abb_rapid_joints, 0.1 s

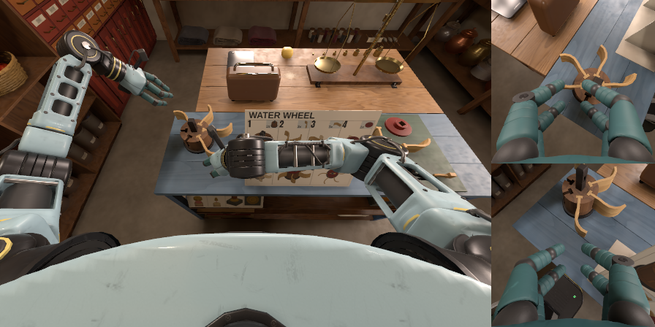R joints 58 18 -81 127 33 -88 148, 362 81 190, 44 36 -82, 64 -77 0, 23, tips 18 -19 131, 19 19 131, -19 20 131, -19 -19 131. L joints 51 45 -29 74 -99 85 -138, 602 291 228, 29 -50 -82, -87 -50 0, 23, tips 19 20 131, 19 -20 131, -19 -20 131, -19 19 131. Torso joints 692. Base. Camera 118 3 632, 46 0 -89, 0 -100 0
T_ROB_R: MoveAbsJ [58.0,18.5,-81.2,126.7,33.3,-88.2,148.3], vmax, fine, tool0;
T_ROB_R: g_MoveTo 22.6;
T_ROB_R: Set_thumb [18.3,-19.4,131.2];
T_ROB_R: Set_index [18.6,19.5,130.8];
T_ROB_R: Set_middle [-18.6,19.5,130.8];
T_ROB_R: Set_ring [-18.6,-19.2,130.8];
T_ROB_L: MoveAbsJ [50.6,45.2,-29.4,74.5,-98.8,85.2,-138.0], vmax, fine, tool0;
T_ROB_L: g_MoveTo 23.2;
T_ROB_L: Set_thumb [18.9,19.7,130.9];
T_ROB_L: Set_index [18.6,-19.7,131.3];
T_ROB_L: Set_middle [-18.6,-19.9,131.2];
T_ROB_L: Set_ring [-18.6,19.4,131.0];
Set_torso [691.7];
Set_base [0.0,0.0,0.0];

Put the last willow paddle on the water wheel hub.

T_ROB_R: MoveAbsJ [58.0,19.0,-81.1,127.2,33.3,-88.0,148.2], vmax, fine, tool0;
T_ROB_R: Set_thumb [18.3,-19.7,131.1];
T_ROB_R: Set_index [18.6,20.0,130.8];
T_ROB_R: Set_middle [-18.6,19.6,130.8];
T_ROB_R: Set_ring [-18.6,-19.9,130.8];
T_ROB_L: MoveAbsJ [50.7,45.1,-29.6,74.8,-99.0,85.3,-137.6], vmax, fine, tool0;
T_ROB_L: g_MoveTo 23.4;
T_ROB_L: Set_thumb [18.9,20.1,130.9];
T_ROB_L: Set_index [18.6,-20.0,131.3];
T_ROB_L: Set_middle [-18.6,-20.0,131.2];
T_ROB_L: Set_ring [-18.6,20.1,131.1];
Set_base [0.0,-10.0,0.0];
